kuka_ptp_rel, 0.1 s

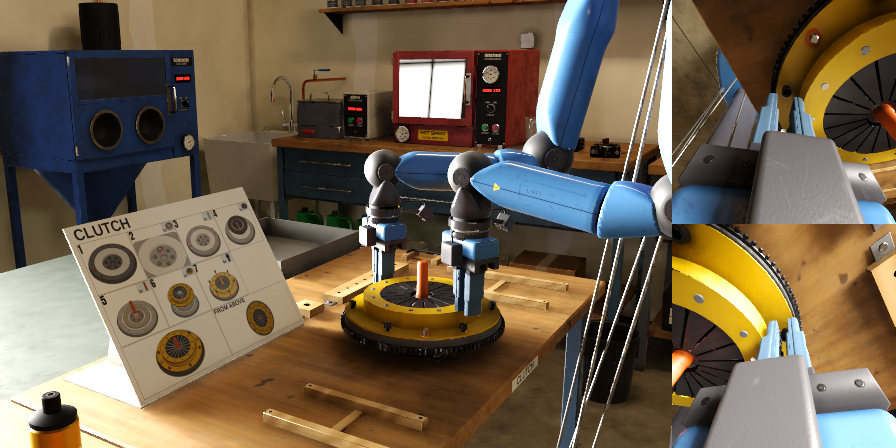R joints -5 5 88 0 -93 -23, 468 -180 904, 0 0 -100, 47 -88 0, 11. L joints -34 -8 107 0 -99 62, 334 41 930, 0 0 -100, 47 -88 0, 17. Torso joints 839. Base. Camera 516 1194 1343, 3 -97 -23, -100 -3 -1

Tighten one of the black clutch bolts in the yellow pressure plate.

R: GRIP(0.0)
L: PTP_REL {A1 -0.15, A2 0.07, A3 -0.99, A4 0.00, A5 0.92, A6 0.14}
